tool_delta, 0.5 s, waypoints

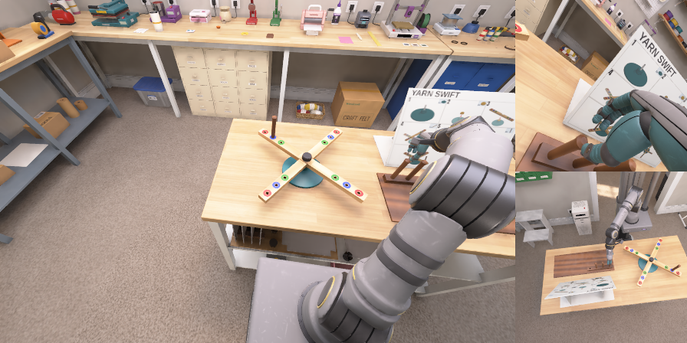R 518 488 455, 2 100 3, 41 -4 91, 29, tips 13 19 104, 20 60 106, 5 61 105. Base. Head 8 52. Camera 643, 0 79 62, 100 0 0

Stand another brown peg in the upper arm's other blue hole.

R501495537500500500490t500504500i500492500m500496500 B500500500
